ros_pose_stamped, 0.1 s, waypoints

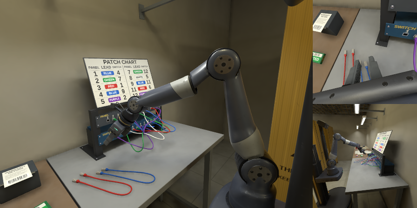R 574 263 992, 56 35 -75, 52 -85 0, 22. Base. Camera -25 585 1298, 66 -71 -22, -74 -68 -3
pose: {position: {x: 0.5738, y: 0.2628, z: 0.9917}, orientation: {x: -0.900, y: -0.253, z: -0.340, w: 0.098}}
gripper: {position: 0.0225}
base: {forward: 0.0000, left: 0.0000, turn_left: 0.000}

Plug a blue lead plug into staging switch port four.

pose: {position: {x: 0.5696, y: 0.2751, z: 0.9334}, orientation: {x: -0.901, y: -0.251, z: -0.340, w: 0.097}}
base: {forward: -0.0002, left: 0.0002, turn_left: 0.000}
